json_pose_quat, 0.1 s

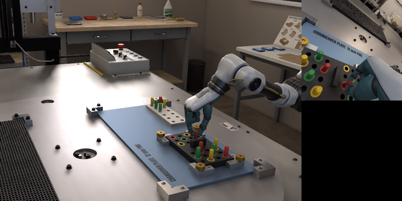R 597 -374 63, 0 0 -100, 86 -51 0, 0, tips 15 37 124, 16 58 125, 7 45 64, -10 42 56, -22 42 51. Base. Camera 1425 316 533, -64 -70 -33, -75 67 4
{"arm": {"position": [0.597, -0.374, 0.063], "rotation": [0.001, -0.869, -0.495, 0.000], "gripper": 0.000, "thumb": [0.015, 0.037, 0.124], "index": [0.016, 0.058, 0.125], "middle": [0.007, 0.045, 0.064], "ring": [-0.010, 0.042, 0.056], "little": [-0.022, 0.042, 0.051]}, "base": [0.000, 0.000, 0.000]}

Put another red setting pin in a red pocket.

{"arm": {"position": [0.597, -0.374, 0.060], "rotation": [0.000, -0.869, -0.496, -0.001], "thumb": [0.017, 0.047, 0.121], "index": [0.018, 0.048, 0.122], "middle": [0.007, 0.045, 0.063], "little": [-0.021, 0.041, 0.051]}}
